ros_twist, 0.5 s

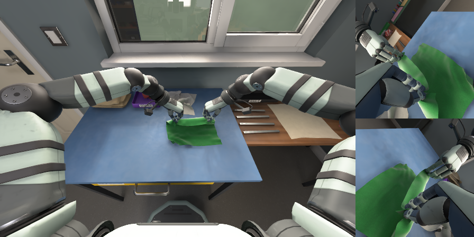R 497 -150 908, 0 -1 -100, 1 100 -1, 0, tips 12 34 105, 17 44 106, 3 45 107, -10 38 102. L 493 8 908, 1 0 -100, -1 100 0, 0, tips 12 -34 104, 19 -42 106, 4 -43 106, -11 -38 103. Base. Head 0 49. Camera 133 -1 1329, 66 0 -75, 0 -100 0

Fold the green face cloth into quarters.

right_twist: {linear: {x: -0.067, y: -0.005, z: -0.025}, angular: {x: 0.00, y: 0.00, z: 0.00}}
right_gripper: {position: 0.000}
right_thumb: {thumb_x: 0.000, thumb_y: 0.000, thumb_z: 0.000}
right_index: {index_x: 0.000, index_y: 0.000, index_z: 0.000}
right_middle: {middle_x: 0.000, middle_y: 0.000, middle_z: 0.000}
right_ring: {ring_x: 0.000, ring_y: 0.000, ring_z: 0.000}
left_twist: {linear: {x: -0.070, y: -0.005, z: -0.026}, angular: {x: 0.00, y: 0.00, z: 0.00}}
left_gripper: {position: 0.000}
left_thumb: {thumb_x: 0.000, thumb_y: 0.000, thumb_z: 0.000}
left_index: {index_x: 0.000, index_y: 0.000, index_z: 0.000}
left_middle: {middle_x: 0.000, middle_y: 0.000, middle_z: 0.000}
left_ring: {ring_x: 0.000, ring_y: 0.000, ring_z: 0.000}
cmd_vel: {linear: {x: 0.000, y: 0.000}, angular: {z: 0.000}}
head: {pan: 0.00, tilt: 0.00}
